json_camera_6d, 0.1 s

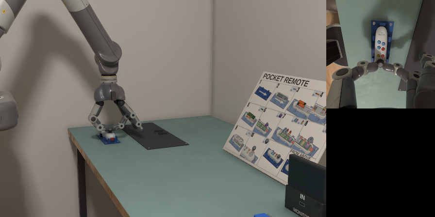R -195 80 1510, 1 98 18, 93 -7 37, 10, tips 0 -18 157, 30 108 169, 0 15 159, -30 108 169. Camera 404, -1 -98 -19
{"arm": {"position": [-0.195, 0.080, 1.510], "rotation": [-0.379, -0.162, 0.911, 0.926, -0.075, 0.371], "gripper": 0.010, "thumb": [0.000, -0.018, 0.157], "index": [0.030, 0.108, 0.169], "middle": [0.000, 0.015, 0.159], "ring": [-0.030, 0.108, 0.169]}}

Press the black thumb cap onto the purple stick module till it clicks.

{"arm": {"position": [-0.196, 0.082, 1.511], "rotation": [-0.380, -0.161, 0.911, 0.925, -0.072, 0.373], "gripper": 0.000, "thumb": [0.000, -0.015, 0.156], "index": [0.030, 0.113, 0.166], "middle": [0.000, 0.009, 0.157], "ring": [-0.030, 0.112, 0.166]}}
